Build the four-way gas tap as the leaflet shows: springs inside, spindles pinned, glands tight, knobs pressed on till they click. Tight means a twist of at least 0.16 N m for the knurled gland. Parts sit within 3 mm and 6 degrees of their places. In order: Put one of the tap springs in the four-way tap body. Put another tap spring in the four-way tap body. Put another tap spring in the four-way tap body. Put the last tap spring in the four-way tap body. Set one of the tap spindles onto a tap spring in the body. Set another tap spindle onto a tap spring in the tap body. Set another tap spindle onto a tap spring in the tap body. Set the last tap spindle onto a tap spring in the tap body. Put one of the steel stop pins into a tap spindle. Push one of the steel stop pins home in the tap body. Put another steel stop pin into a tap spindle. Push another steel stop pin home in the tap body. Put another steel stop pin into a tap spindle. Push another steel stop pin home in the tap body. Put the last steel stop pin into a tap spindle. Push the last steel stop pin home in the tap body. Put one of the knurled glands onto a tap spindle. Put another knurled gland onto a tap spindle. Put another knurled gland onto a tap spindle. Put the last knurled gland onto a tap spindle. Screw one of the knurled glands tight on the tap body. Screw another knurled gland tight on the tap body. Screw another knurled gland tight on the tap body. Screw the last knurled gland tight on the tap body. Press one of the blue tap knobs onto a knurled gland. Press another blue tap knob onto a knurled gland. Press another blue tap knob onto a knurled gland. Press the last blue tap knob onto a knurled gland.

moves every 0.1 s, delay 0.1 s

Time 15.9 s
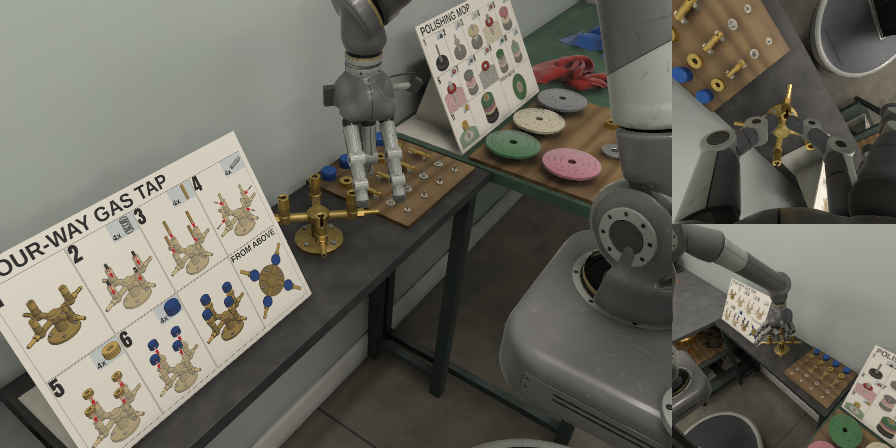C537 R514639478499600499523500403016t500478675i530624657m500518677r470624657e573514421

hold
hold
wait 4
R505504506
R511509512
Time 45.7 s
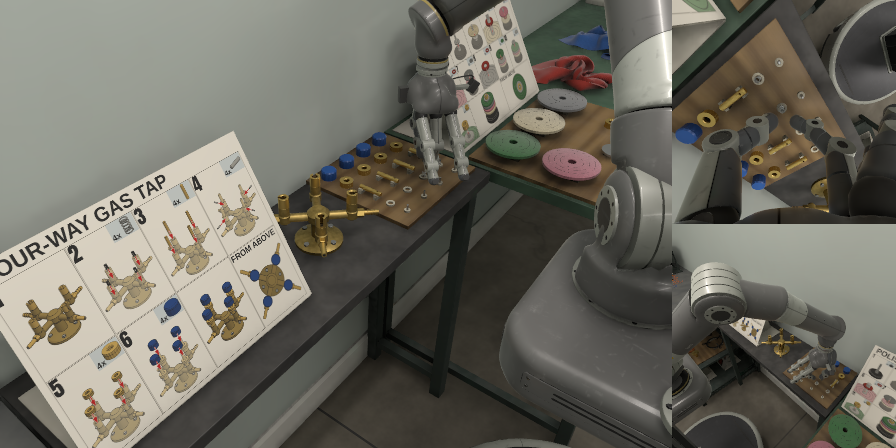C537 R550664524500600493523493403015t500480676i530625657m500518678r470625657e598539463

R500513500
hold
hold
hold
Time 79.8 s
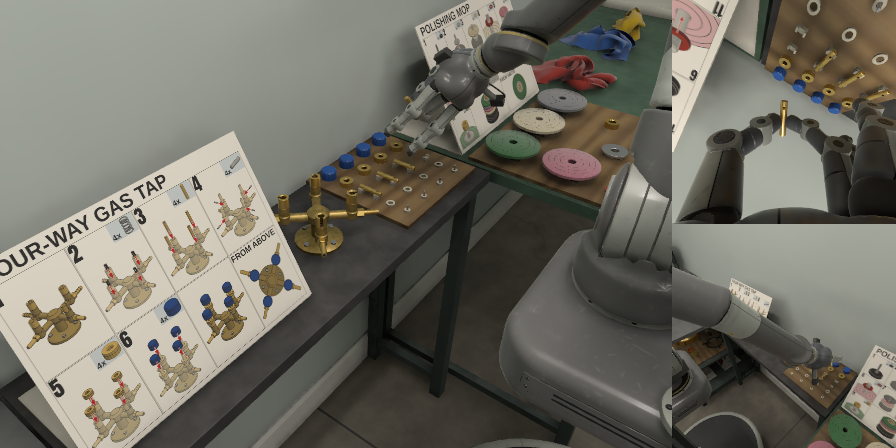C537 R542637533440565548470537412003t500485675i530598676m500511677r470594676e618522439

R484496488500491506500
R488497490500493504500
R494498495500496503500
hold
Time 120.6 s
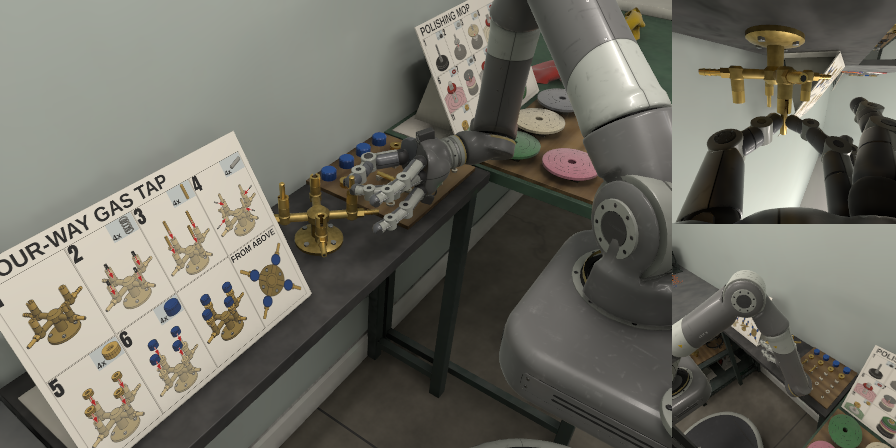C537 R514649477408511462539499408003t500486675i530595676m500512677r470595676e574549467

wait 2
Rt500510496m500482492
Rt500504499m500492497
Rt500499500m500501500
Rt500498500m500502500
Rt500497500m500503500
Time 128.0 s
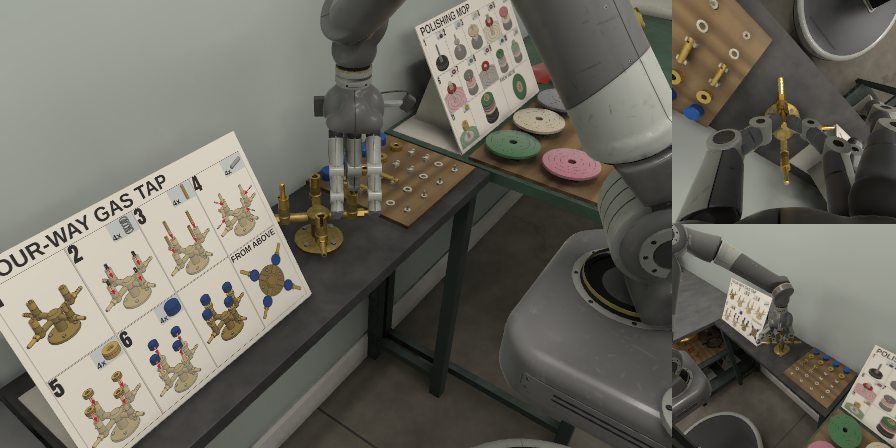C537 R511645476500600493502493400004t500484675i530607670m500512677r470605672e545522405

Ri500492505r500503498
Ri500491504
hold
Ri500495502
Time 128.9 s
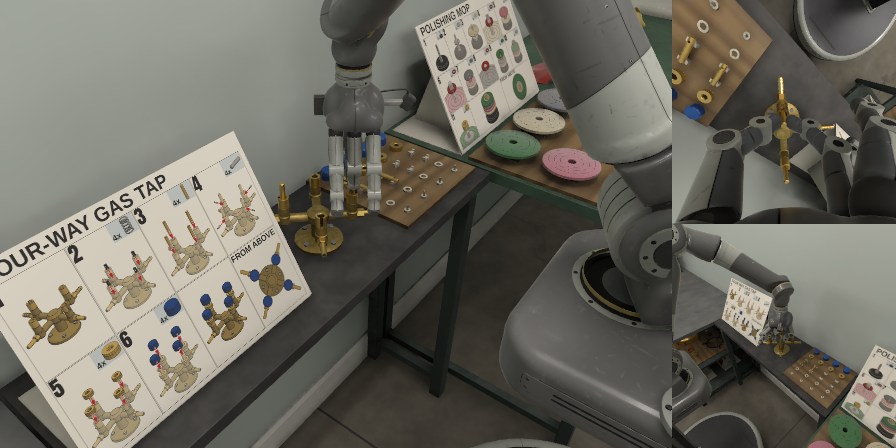C537 R511644476500600493502493400004t500484675i530595676m500512677r470604673e546521405

R500490500
R500490500
R499491500
R498494502500496500500
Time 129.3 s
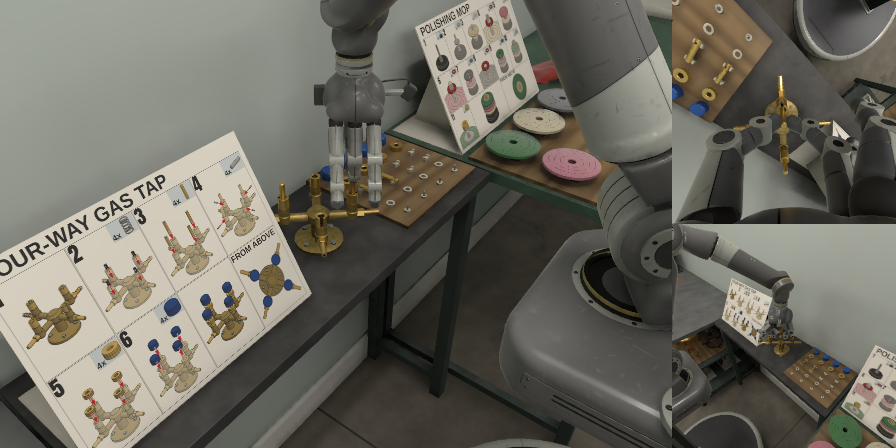C537 R511639476499600493502493400004t500484675i530595676m500512677r470604673e548520404

R497497503500492500500
R496498504500489500500
R495498504500486500500
R494497505500484500500
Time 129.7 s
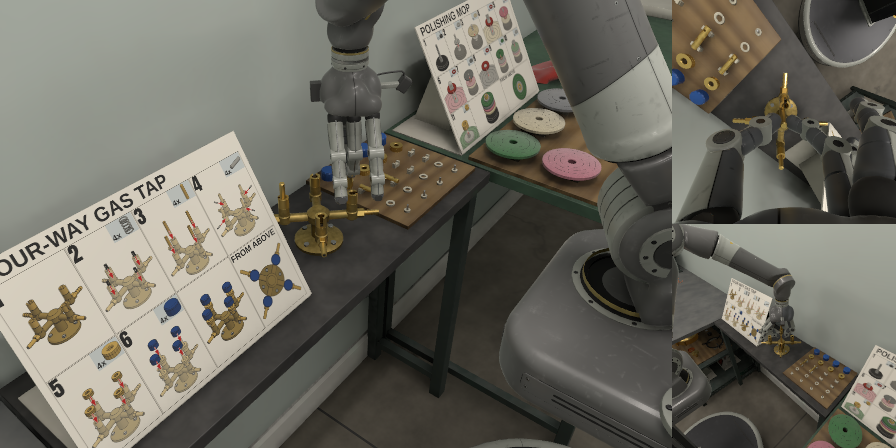C537 R509638478501600493519493402004t500484675i530595676m500512677r470604673e547521405

R494498505500484500500
R494498505500485500500
R494497504500485500500
R494497504500484500500
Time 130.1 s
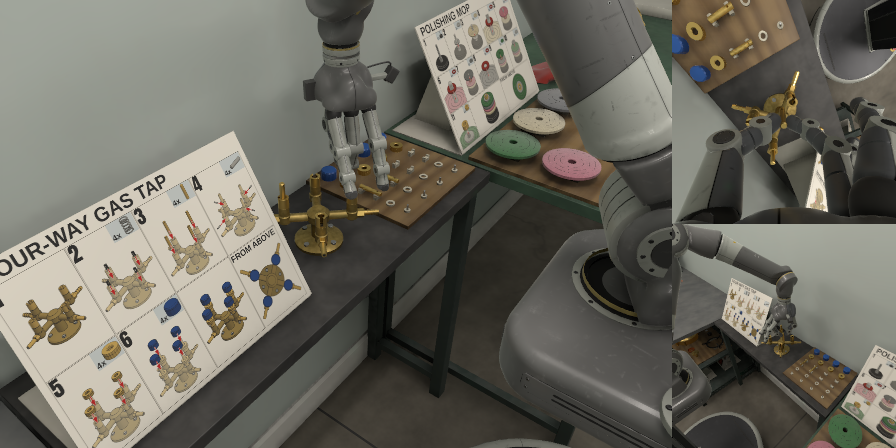C537 R506637480502600493543493410004t500484675i530595676m500512677r470604673e546522407

R494498505500484500500
R494498505500484500500
R494498505500484500500
R494499505500485501500
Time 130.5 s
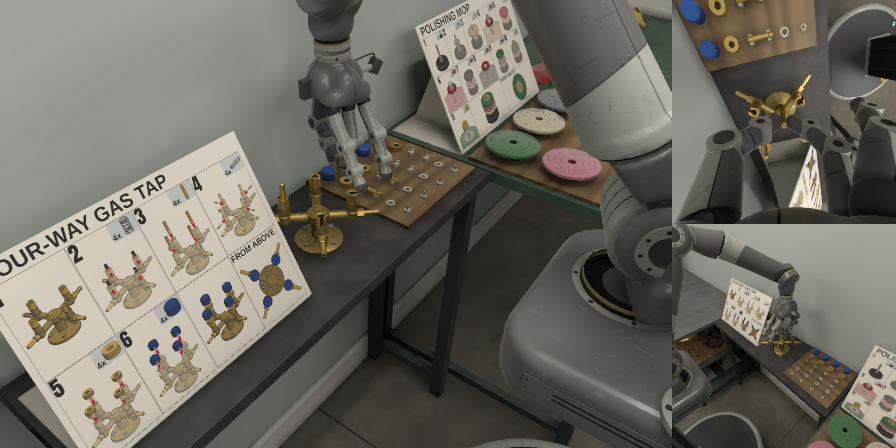C537 R504636482504600494564493424004t500484675i530595676m500512677r470604673e545523409

R493499504500485501500
R494500504500484500500
R494500505500484500500
R494501505500484500500
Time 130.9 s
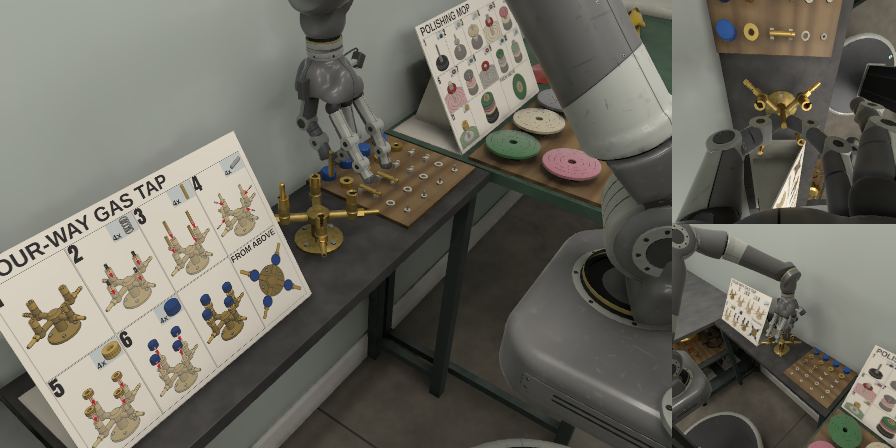C537 R501636484505600495581493442004t500484675i530595676m500512677r470604673e544524411

R495501505500485500500
R494501505500485500500
R494502505500484500500
R494502504501484501500
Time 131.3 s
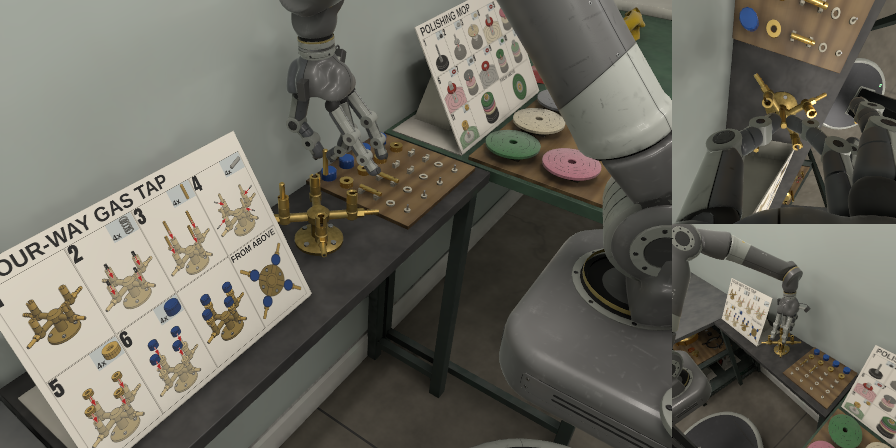C537 R498637486507600496593492464004t500484675i530595676m500512677r470605673e543526414

R494502504501484501500
R495502504500484500500
R494502505500485500500
R494501504500487500500
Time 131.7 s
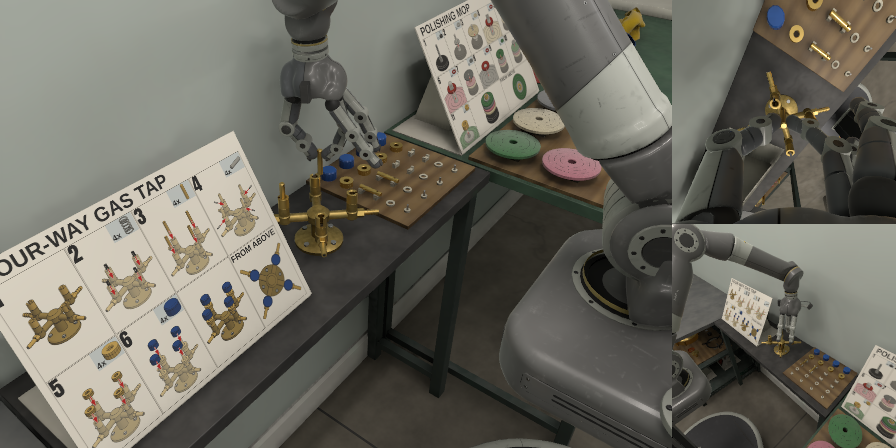C537 R495638488507600498599493488004t500484675i530595676m500512677r470605673e542527415

R496501503500489500500
R497501503500491500500
R498501502500494501500
R499500501500497501500
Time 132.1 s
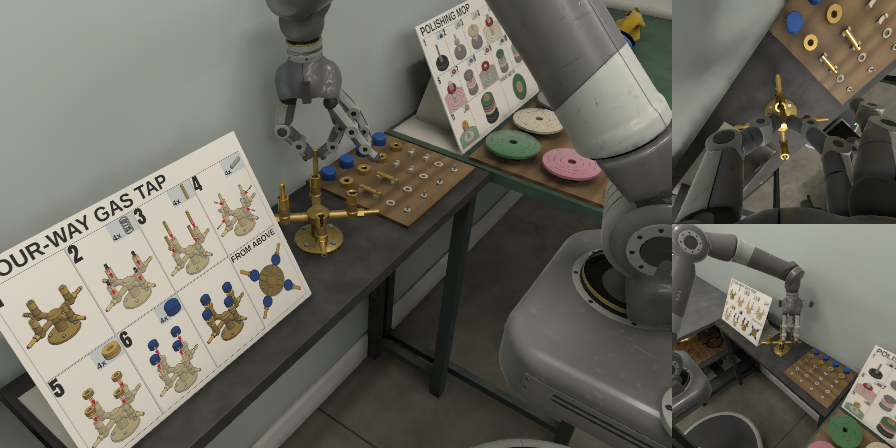C537 R494638490507600499600493502004t500484675i530595676m500512677r470605672e541528417

hold
hold
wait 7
R500501500
R500502500
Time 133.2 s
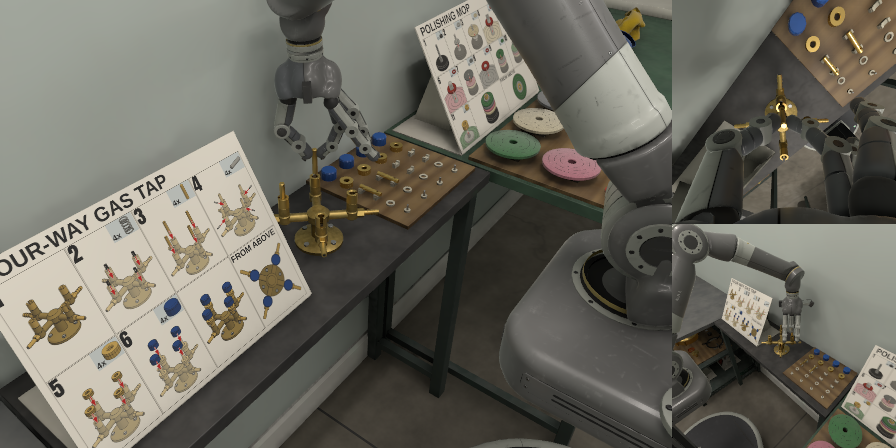C537 R494638490506600499600494502004t500484675i530595676m500512677r470605672e541528417

R499503500
R499504501
R499504501
R500504500
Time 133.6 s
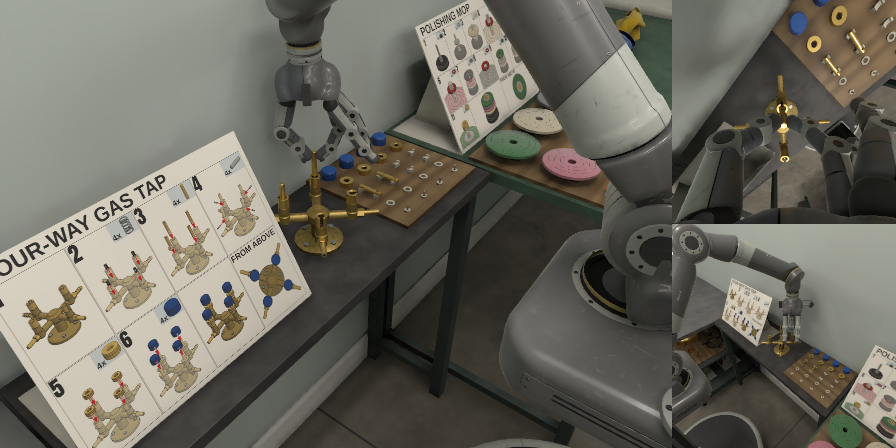C537 R493640490507600499600493502004t500484675i530595676m500512677r470605672e541528417

R500503499
R500504500
R500504500
R500504500
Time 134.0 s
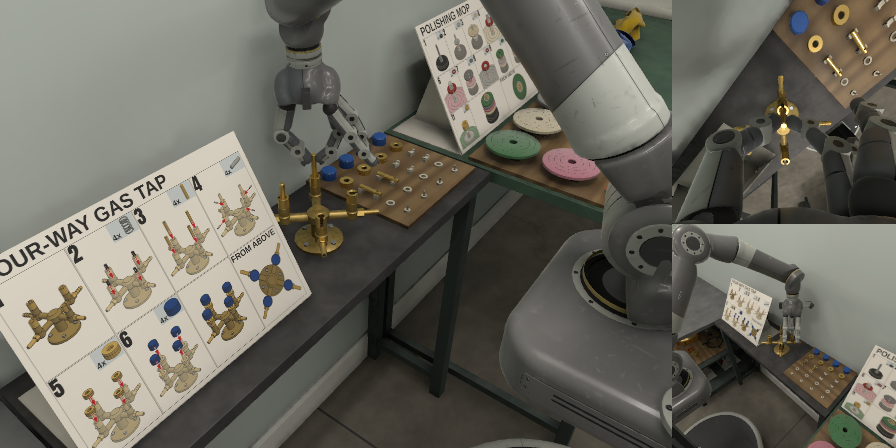C537 R493642490507600499600493502004t500484675i530595676m500512677r470605672e540529418

R500504500
R500504500
R500504500
R500503500
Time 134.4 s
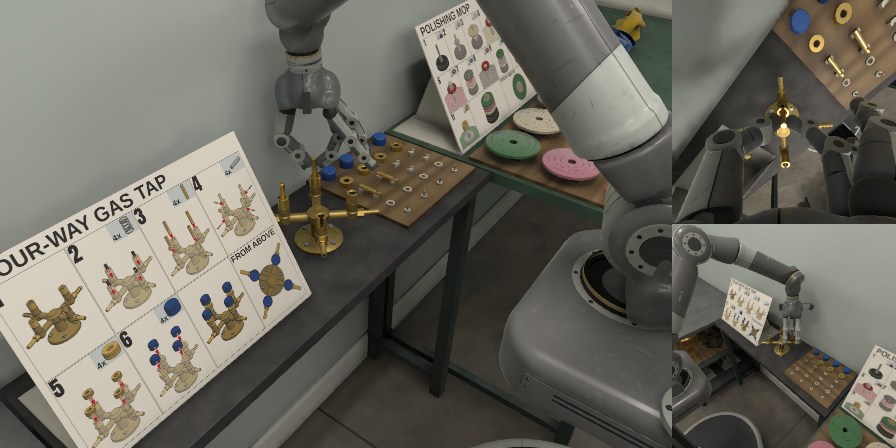C537 R493643490507600499600493502004t500484675i530595676m500512677r470605672e539530418

R500503500
R500502500
R500502500
hold
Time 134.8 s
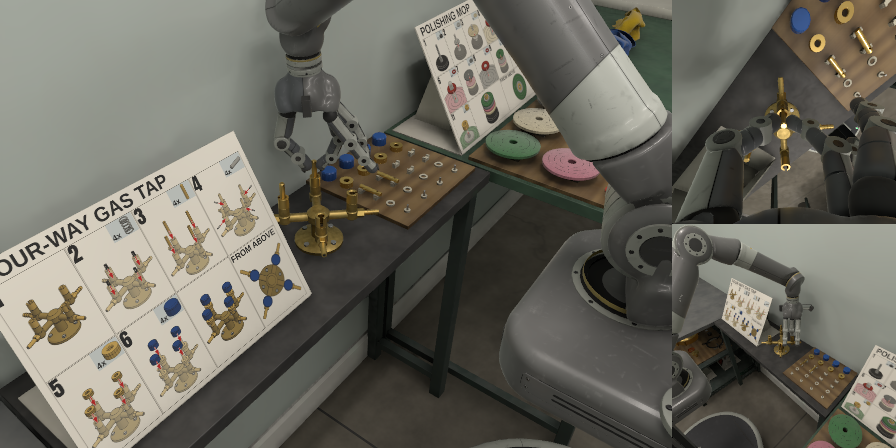C537 R493645490507600499600493502004t500484675i530595676m500512677r470605672e539530418

hold
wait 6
Rt500508497m500489496r500502499
Rt500501499m500498499r500501500
Rt500499500m500501500
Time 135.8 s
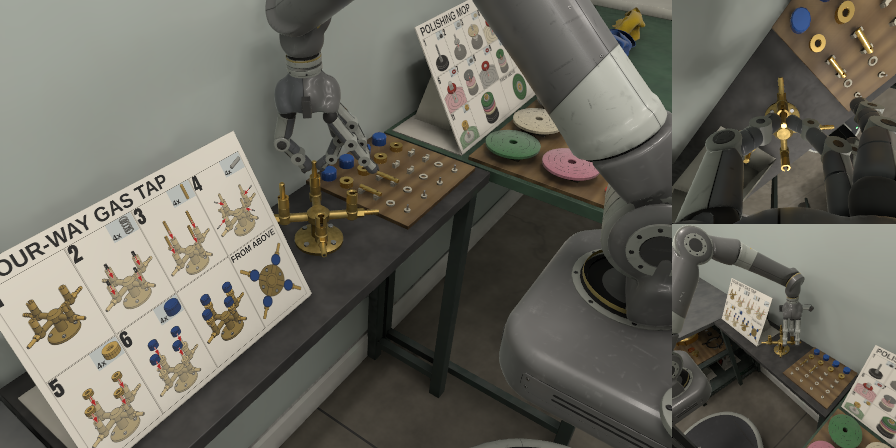C537 R493645490507600499600493502005t500484675i530595676m500513678r470606672e539530418

Rt500497500m500502500
Rt500496500m500503500
Rt500493500i500505497m500507500r500504498
Ri500517491m500507500r500512492
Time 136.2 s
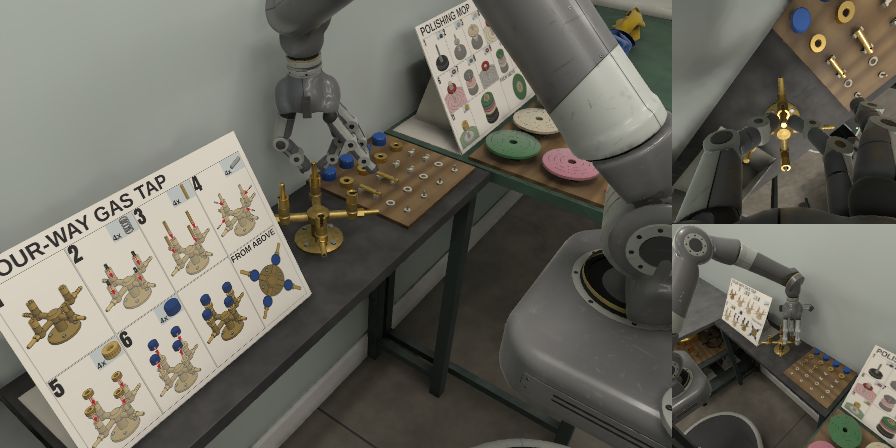C537 R493645490507600499600494502013t500480675i530595676m500516678r470605672e539530418

Ri500520489m500506500r500510493
Ri500517489r500514489
Ri500514490
Ri500511492r500508493
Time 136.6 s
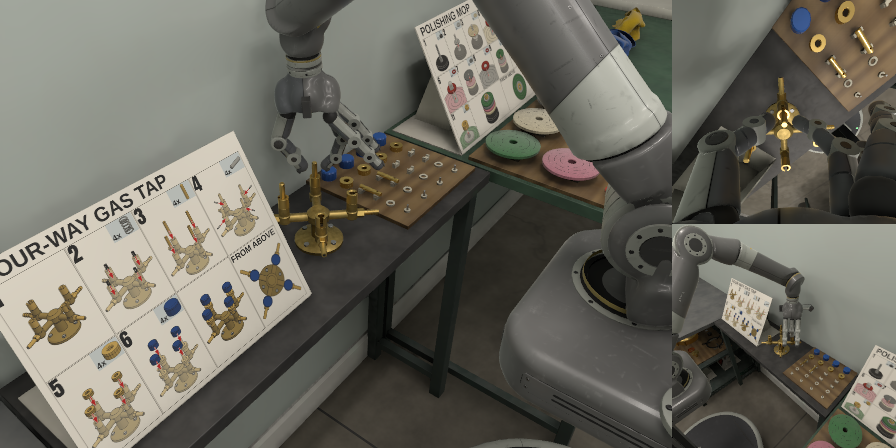C537 R493645490507600499600494502023t500476675i530616664m500522678r470619662e539530418

Rr500505495
Ri500503497r500504497
Ri500501499
Ri500503497
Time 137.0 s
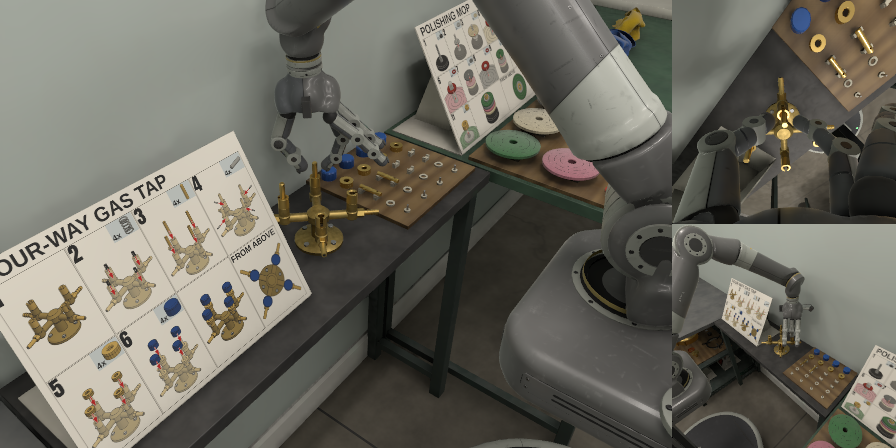C537 R493645490507600499600494502023t500476675i530621660m500522678r470625657e539530418

R500496500t500499500m500501500
R501487500
R502482501500502499500
R505485503500507499500
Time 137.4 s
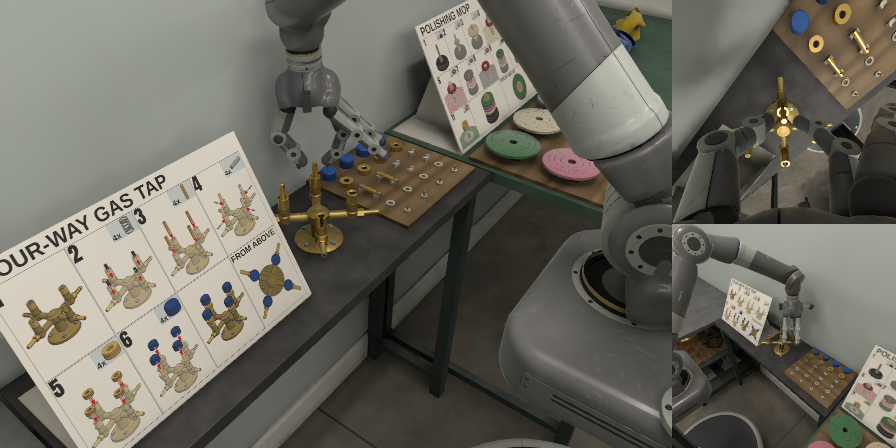C537 R494640490507600499600493501024t500475675i530622659m500523678r470625657e540529417

R508491506500511500500
R510496508500514500500
R512499508500516500500
R512501509500517500500
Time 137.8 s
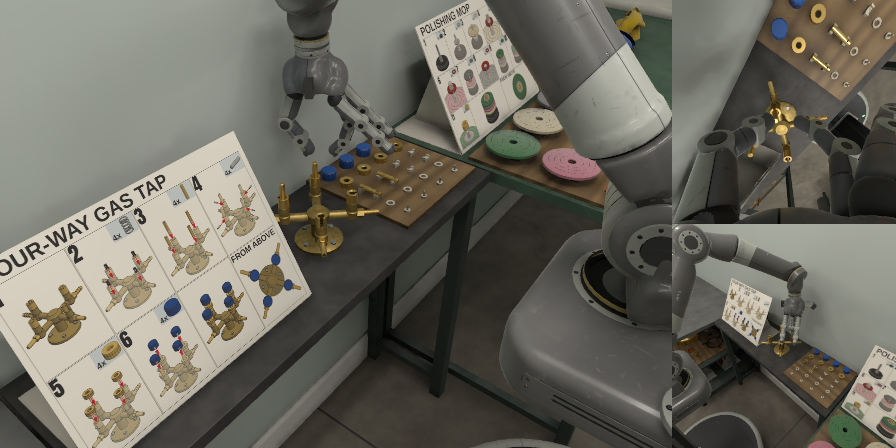C537 R498638493507600498598493480025t500475676i530622659m500523678r470625657e541528418

R512501509500517500500
R513501509500516500500
R512501508500516500500
R512501508500516500500
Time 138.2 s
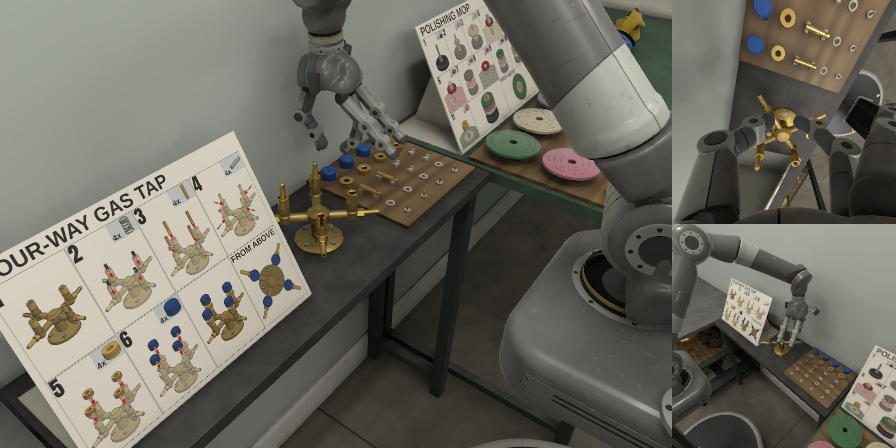C537 R503638497506600496589493455025t500475676i530622659m500523678r470625657e541529419

R513501509500516500500
R512501509500517500500
R512501509500517500500
R511501508500516500500
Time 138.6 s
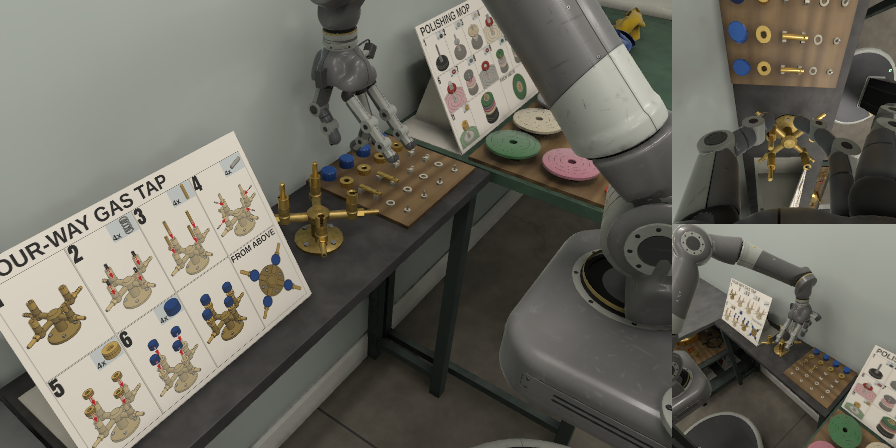C537 R509639501504600495574493433025t500475676i530622659m500523678r470625657e541529421

R512501508500516499500
R512502509500516499500
R510503509500516500500
R510504508500516500500
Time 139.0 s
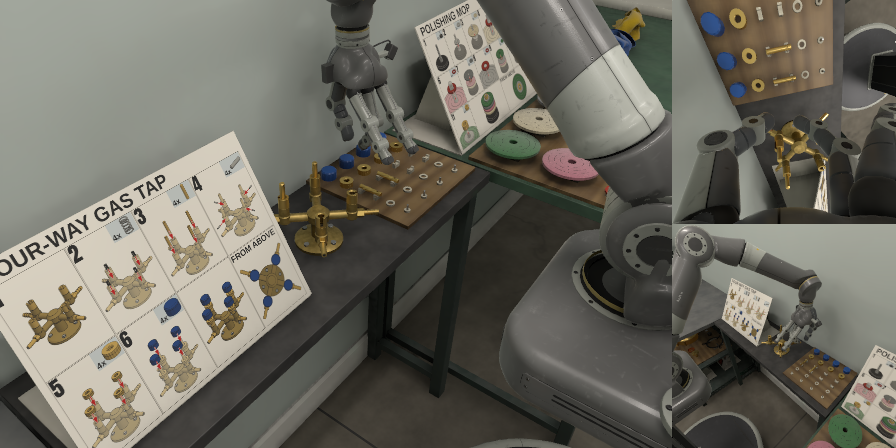C537 R514640505504600494555493417025t500475676i530622659m500523678r470625657e541531423

R510504508500516499500t500501500i500502498m500498500
R509505508500516499500t500505499i500501499m500492498r500498502
R508506508500517499500t500501500i500502498m500498500r500499500
R509507508499517499500i500504496m500501500
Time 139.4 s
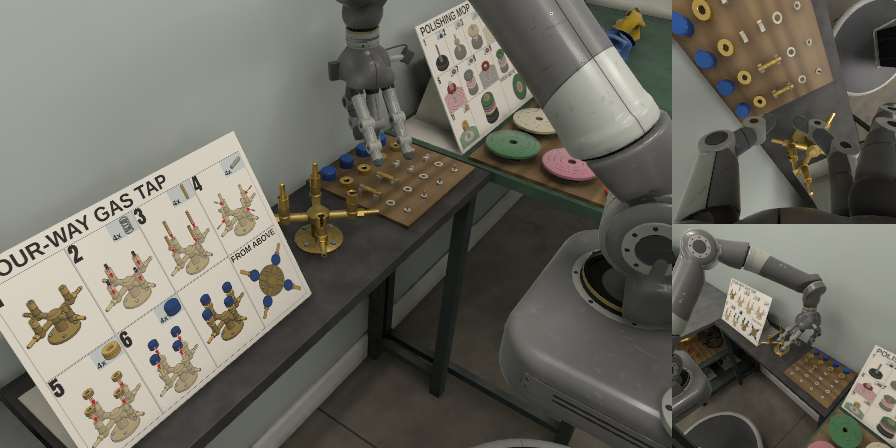C537 R518642508503600493531492405018t500477675i530621660m500518677r470624658e539533426

R508507507499516499500m500503501r500501499
R507508507500516499500r500505496
R507509508500516498500i500503497r500505496
R507509508500516498500
